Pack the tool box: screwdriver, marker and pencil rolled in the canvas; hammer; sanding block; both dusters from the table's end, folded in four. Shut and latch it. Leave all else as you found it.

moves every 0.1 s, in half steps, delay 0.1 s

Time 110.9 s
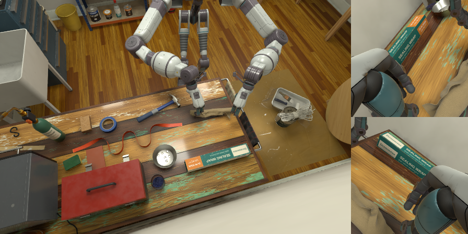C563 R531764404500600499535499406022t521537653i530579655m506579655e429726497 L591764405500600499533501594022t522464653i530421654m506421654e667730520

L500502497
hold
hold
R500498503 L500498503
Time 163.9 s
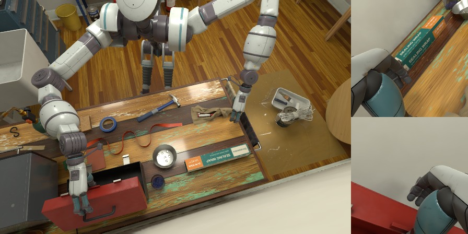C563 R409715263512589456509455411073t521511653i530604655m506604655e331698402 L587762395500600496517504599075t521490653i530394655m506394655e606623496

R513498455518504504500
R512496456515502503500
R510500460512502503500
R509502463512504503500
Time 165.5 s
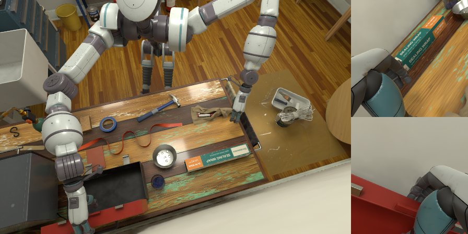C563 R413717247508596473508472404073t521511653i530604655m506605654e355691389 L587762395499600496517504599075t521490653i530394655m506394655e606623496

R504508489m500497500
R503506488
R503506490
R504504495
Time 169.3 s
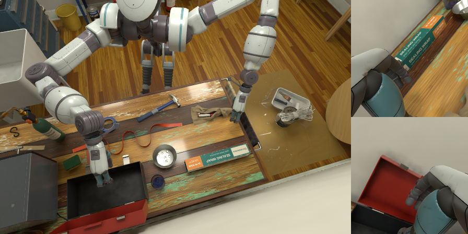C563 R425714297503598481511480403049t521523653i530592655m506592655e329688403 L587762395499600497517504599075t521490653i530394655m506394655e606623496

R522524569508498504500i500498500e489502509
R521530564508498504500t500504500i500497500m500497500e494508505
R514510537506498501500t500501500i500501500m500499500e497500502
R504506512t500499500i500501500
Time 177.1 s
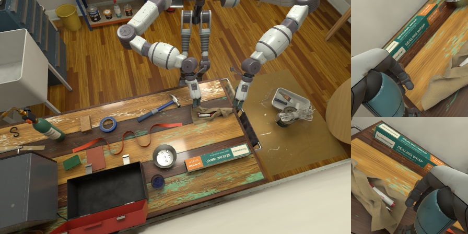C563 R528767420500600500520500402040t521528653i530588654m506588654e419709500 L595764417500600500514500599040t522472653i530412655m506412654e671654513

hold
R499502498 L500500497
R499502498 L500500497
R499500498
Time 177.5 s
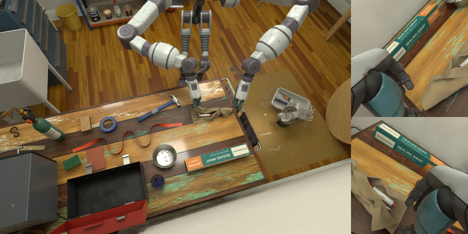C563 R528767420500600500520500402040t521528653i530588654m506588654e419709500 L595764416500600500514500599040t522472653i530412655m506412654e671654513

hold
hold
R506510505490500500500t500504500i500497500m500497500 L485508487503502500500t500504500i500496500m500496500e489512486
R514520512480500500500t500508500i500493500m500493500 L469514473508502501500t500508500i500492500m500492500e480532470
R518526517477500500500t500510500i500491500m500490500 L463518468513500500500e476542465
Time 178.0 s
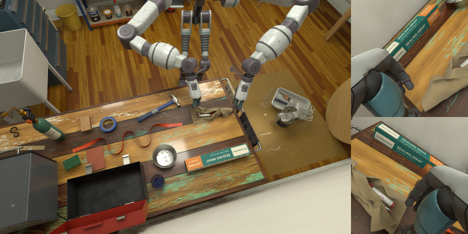C563 R529768420500600495520495402036t521530653i530587655m506586654e419711501 L593765415500600502515498599044t522474653i530409655m506410654e669657510

R517524515477500500500t500510500i500490500m500490500 L464518470513500500500e473542465
R517524515477500500500t500504500i500495500m500495500 L467520470510500500500e476546468
R518520517476500498500m499500500 L466516468510500500500m500499500e470542467
R519524518476500498500t501508498i500495499m500497499 L465518471511500501500e466534468
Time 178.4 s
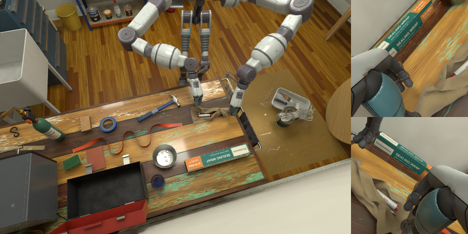C563 R532773423500597478520478405016t521540654i530577655m506576654e418718503 L585769408500599511515489598055t521480653i530404655m506404654e663667502

R517526515477500500500t500501500i500499500m500498500 L467516473508500501500e460522468
R517524515477500500500t500504499i500497500m500498500 L479520483504500499500e474516479
R515524513479500499500t501511497i500493498m500496499 L491522494
R512528509487500500500t499499500i500499500m500500501 L498526501
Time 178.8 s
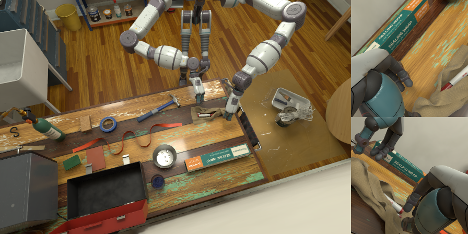C563 R536778425501592461520462410009t522544653i530573654m506574654e420726505 L580773404500598517515483597056t522480653i530404655m506404654e657671498

R506528498t499495501i500502500m500501500 L498524501e500520497
R500530490i500504501e504510499 L497524502e503524498
R498532491e503506500 L497524502e502522499
R500526490e504508502 L497510500
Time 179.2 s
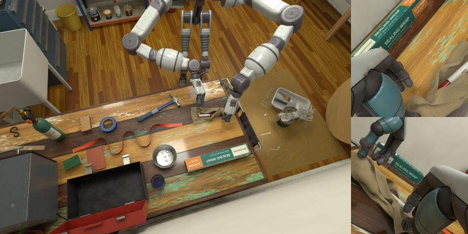C563 R537784425501591458520459411011t521542653i530574654m506574654e421729506 L579779404500599517515483597056t522480653i530404655m506404654e657675497

R501530494e507516502
R499516496e501508502
Re500502500 Lt500500501
L500502500
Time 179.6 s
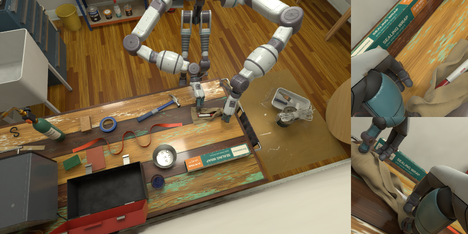C563 R537788423501591458520459411011t521542653i530574654m506574654e422731506 L579780404500599517515483597056t522480653i530404655m506404654e657676497

hold
hold
Rt500499501
R503500500
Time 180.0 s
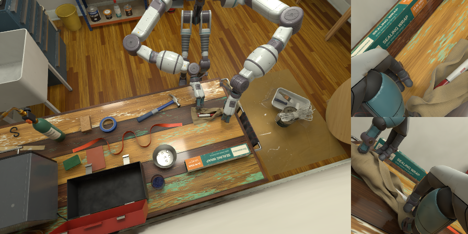C563 R537788423501591458520459411011t521542653i530574654m506574654e422731506 L579780404500599517515483597056t521480654i530404655m506404654e657676497

hold
L501502502t500500499
Rt501499500
L500500500
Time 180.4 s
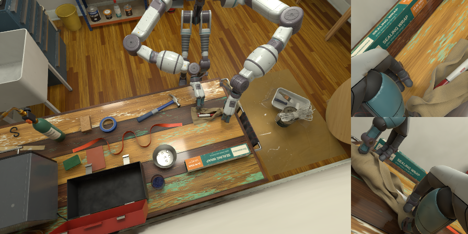C563 R537788424501591458520459411012t521542653i530574654m506574654e422731506 L579780405500599517515483597056t521480653i530404655m506404654e657676497

Lt500501500
hold
hold
Lt500497500i500504500m500503500
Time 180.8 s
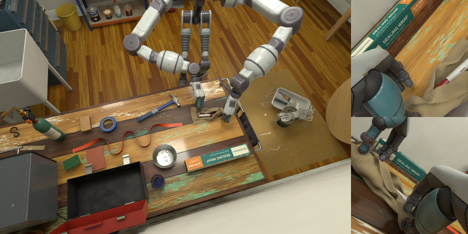C563 R537788424501591458520459411012t521542653i530574654m506574654e422731506 L579780405500599517515483597056t521480653i530404655m506404654e657676497

Lt500495500i500505500m500505500
Li500505500
Lt500496500i500505500m500505500
Lt500497500i500505500m500505500
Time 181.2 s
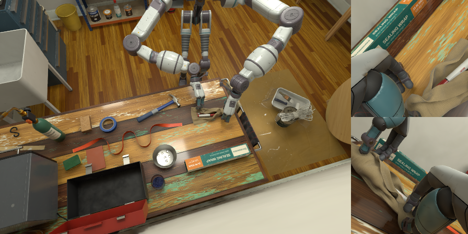C563 R537788424501591458520459411012t521542653i530574654m506574654e422731506 L579780405500599517515483597047t521476653i530409655m506408654e657676497

Lt500497500i500505500m500505500
Lt500497500i500505500m500505500
Lt500497500i500505500m500505500
Lt500496500i500505500m500505500
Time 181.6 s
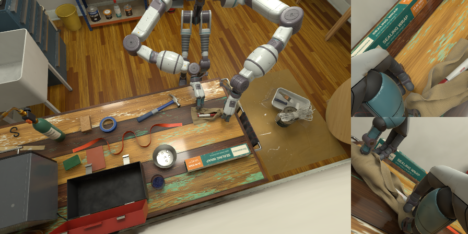C563 R537788424501591458520459411012t521542653i530574654m506574654e422731506 L579780405500599517515483597037t521473653i530416655m506415654e657676497

Lt500496500i500505500m500505500
Lt500496500i500505500m500505500
Lt500496500i500506500m500505500
Rt501498500 Lt500496500i500506500m500505500
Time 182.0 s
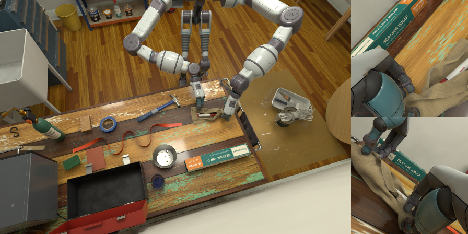C563 R537788424501591458520459411012t522542653i530574654m506574654e422731506 L579780405500599517515483597027t521469653i529422655m506421654e657676497

Lt500495500i500506500m500505500
Rt500499500 Lt500495500i500506500m500505500
Ri500501501 Lt500495500i500506500m500505500
Lt500495500i500506500m500505500
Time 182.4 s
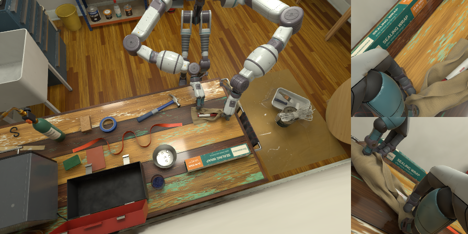C563 R537788424501591458520459411013t522541653i530574654m506574654e422731506 L579780405500599517515483597015t521464653i529430655m506428654e657676497

Rt500505499i500497499m500499500 Lt500495500i500507499m500505500
Rt500510498i500494498m500497499 Lt500495500i500507499m500505500
Lt500495500m500505500
Rt500504499 Lt500494500m500505500
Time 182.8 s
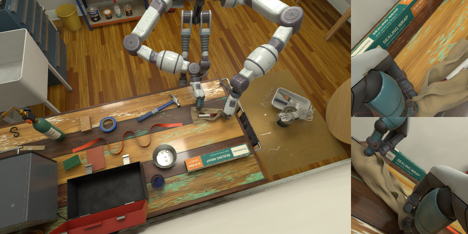C563 R537788424501591458520459411003t522547652i530570653m506572654e422731506 L579780405500599517515483597004t521459653i530437655m506434655e657676497

Rt500499500i500500501 Lt500494500m500505500
Rt500497501i500501501m500500501 Lt500493499
Rt500497501i500502501 Lt500491498i500506498m500504498
Ri500501500 Lt502478492i499515494m501508495
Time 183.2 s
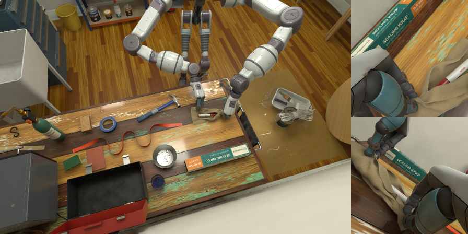C563 R537788424501591458520459411003t522548652i530570654m506572654e422731506 L579780405500599517515483597000t521456654i530437655m505437656e657676497

Lt504466486i498523489m501512493
Rt499499501 Lt504462483i498526487m501512493
Li498526488
Rt500499500
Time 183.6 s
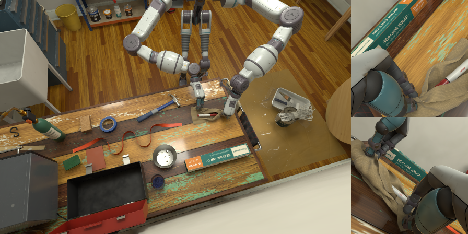C563 R537788423501591458520459411005t522546653i530571654m506572654e422731506 L579780404500599517515483597000t522454654i531437655m504442653e657676497

Rm500499500 Lm503508496
hold
hold
Lm501509495
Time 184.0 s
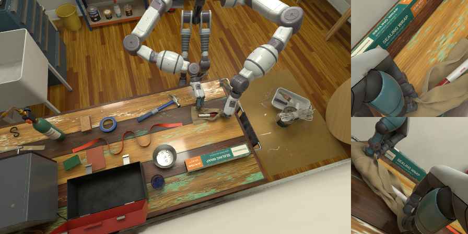C563 R537788423501591458520459411005t522545653i530571654m506571654e422731506 L579780404500599517515483597000t521455654i530438655m507441653e657676497

hold
hold
hold
R500502500 L500492503m498510494
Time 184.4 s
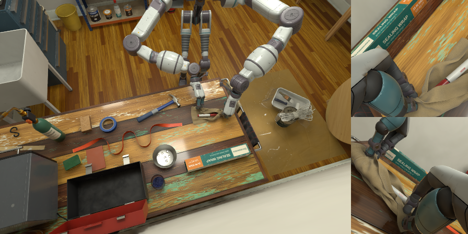C563 R537788423501591458520459411005t522545653i530571654m506571654e422731506 L579780404500599517515483597000t522455654i530438655m509441654e657676497

L499484506
R500502500 L500480507
R500504503 L499480508
R496502508 L499480516494500499500
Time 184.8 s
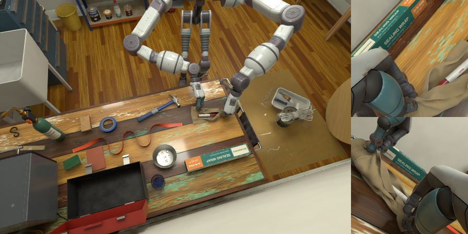C563 R537789424501591458520459411004t522546652i530571654m506571654e422732506 L579776406500599517515484598000t522455654i530438655m506442653e658673498

R491502514 L501482522487500500500
R489502519 L502482526486500501500
R490500520 L501482527486500501500
R489500519 L503492528486500498500
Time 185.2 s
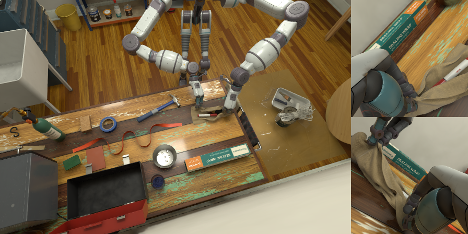C563 R535789427501591458520459411004t522546652i530571654m506571654e419732508 L579772411499600506515494599000t522455654i530437655m506442653e664670502

R489502519t500496501i500503500m500503500e484494509 L502500529487500500500
R489502519e486494508 L502502529487500500500
R491502517t499495501m500503500e487498510 L499500528489500499500
R491502517500500500500t499495501e486500511 L500500530490500500500
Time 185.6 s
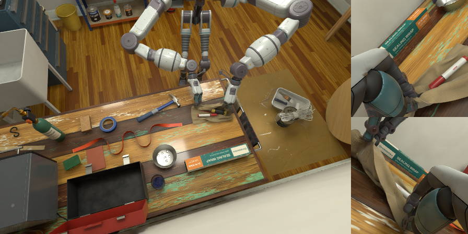C563 R533789431501591458520458411008t522546652i530573654m506574654e417731510 L580772417500600497515503599000t522455654i530437655m506442653e669671506

R491502517t499494501 L499500526490500500500
R494502512t499494501 L502502516493500500500
Rt500493501
hold
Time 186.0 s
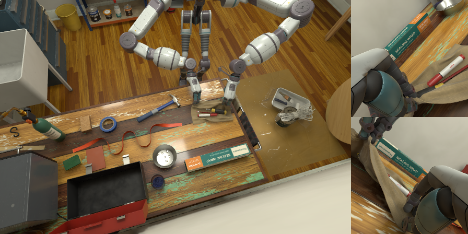C563 R532789434501591458520458411010t521543653i530574654m506574654e415731511 L580772420500600491515509599000t522455654i530437655m506442653e672673509

hold
Rt500494502
hold
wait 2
R496506505 L499506518494500499500
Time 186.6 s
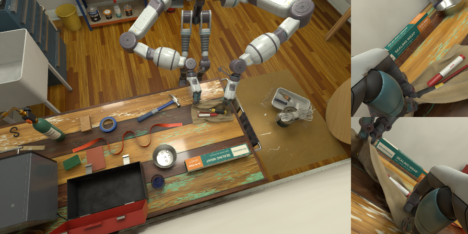C563 R532788434501591458520458411011t521543653i530574654m506574654e415731511 L580772420500600491515509599000t522455654i530437655m506442653e672673509

R493506510t500494502 L501510537486500498500
R491504514t499493502 L501512544483500501500
R491504514t499491502 L500512543483500501500
R491506514 L501516537484500499500
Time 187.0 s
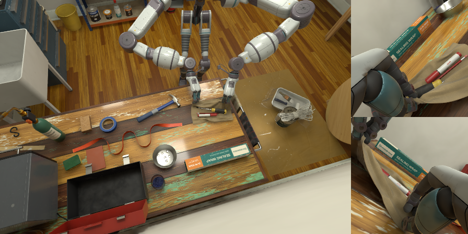C563 R531788436501591458520458411010t522543653i530574654m506574654e413731513 L580774427500598482515518597000t522455654i530437655m506442653e678679513

R490506513 L500518530487500500500
R490506513t499491501 L501520527490500500500
R491506514 L499522528489500499500e506520505
R491506514 L499522528487500500500e500510500
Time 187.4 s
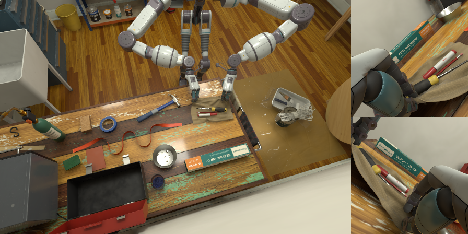C563 R529788439501591458520458411011t522542653i530574654m506574654e411731515 L580778434500596472515527595000t522455654i530437655m506442653e681684515

R491506514 L501520527487500500500e501512502
R491506514 L501520524490500500500e501514502
R491506514t499492502 L501522522493500500500e499508498
R491506514 L500522520494500499500e492506493
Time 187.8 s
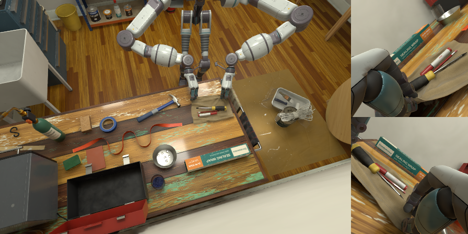C563 R527788442501591458520458411012t522541653i530574654m506574654e409731517 L580782439500593464515536592000t522455654i530437655m506442653e681686515

R490506513 L501520517493500498500e495504494
R490506513 L501520517492500499500
R491506514e492496506 L501518517493500500500
Rt498492502 L501512512
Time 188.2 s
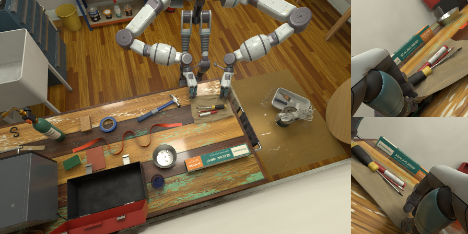C563 R525788445501591458520458411011t522542653i530574654m506574654e407731519 L580786443501591459515541590000t522455654i530437655m506442653e680690515

hold
hold
hold
R497498500t498488501i500504500m500504500 Lt504467486i498521490m501506496
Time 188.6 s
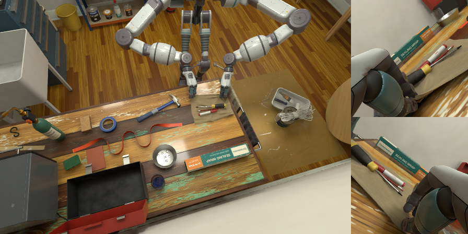C563 R525788446501591458520458411011t521542654i530574654m506574654e407730519 L580787444501591458515541590000t522455654i530437655m506442653e681690515

R497488500t498483500i500508500m500507500 L500498500t502484493i499504497m500494499
R499480498t499482500i500509501m500508501 Lt500505498i499487499m499482501
R500476500m500505500 L500496500t499514500i499481500m499477502
R500476500t501503499i500502500 Lt500517501i500481499m499481501
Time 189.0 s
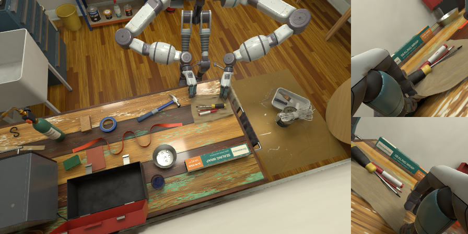C563 R525785446501591458520458411037t520525654i530582655m506582655e406729519 L580787444501591458515541590005t522455651i530430654m506429654e681690515

R502476499t501507500i500501500m500502500e498484494 L500496500t500510501i500489500m500491500
R505476494506498501500t501504500i500505500m500505501 Lt500503501i500497500m500498500
R508474491513498500500t501500500m500505500 L500496500i500501500
R510474490518498501500 L501484504509500498500t500499500i500502500
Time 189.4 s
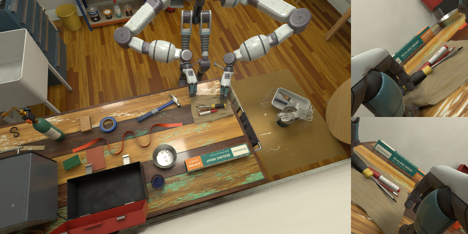C563 R525780445501592460521461410037t521529654i530586655m506586655e406725517 L580786444501591458515541590032t521468653i530415654m506416654e681689515

R510472490517496502500 L504470509517500499500
R510472490516496501500 L504464512523500500500
R510472490516496501500e509466478 L504464515524500502500
R510472490517496502500 L505462514524500502500
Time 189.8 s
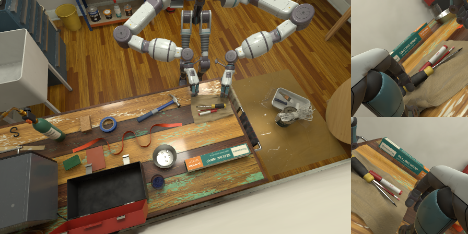C563 R527774444501596472523473407040t521528654i530588655m506588654e408719512 L581780446501595470515530594030t521467653i530417654m506417655e682679517

R510474490518498501500 L506464511526500501500t500502500i500497500m500498500
R509474488518498501500 L505462504524496499500t500505500i500495500m500495500
R509474488516496501500 L506462498523494500500
R509474488516496501500 L508462497524492502500
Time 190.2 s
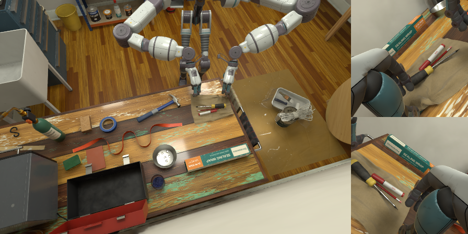C563 R530769442501599485526485404040t521528654i530588655m506588654e411713508 L582772449501599487513513598037t521470653i530413654m506413655e682667519

R511474491516498501500 L509462496524492502500
R511472489517498502500 L508460494523492500500
R510474490516496501500e518472481 L506464495522492499500
R505484494510498500500 L503478498514496499500
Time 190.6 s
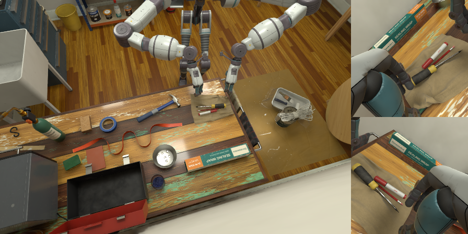C563 R532763440500600497528497404040t521528654i530588655m506588654e414707504 L584764449500600504507496600040t521472653i530412654m506412655e679656519

L502492499
hold
hold
L500500500
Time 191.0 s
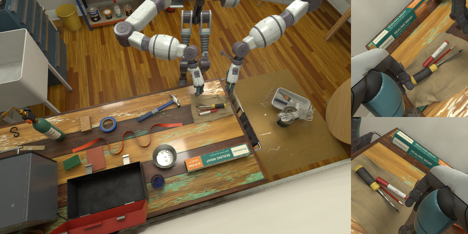C563 R532762440500600500528500404040t521528654i530588655m506588654e414707504 L584762449500600509506491599040t521472653i530412654m506412655e678655520

B499497502
B498492506
B496486511
B494481515
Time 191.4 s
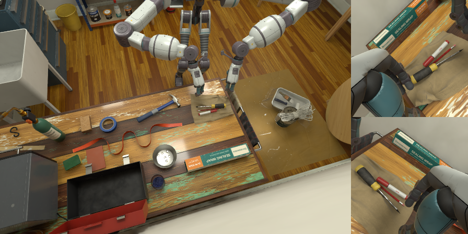C563 R532762441500600500530500405040t521528654i530588655m506588654e413707502 L584762450500600509504491600040t521472653i530412654m506412655e677655523

B492476518
B491472521
B490469524
B489467526
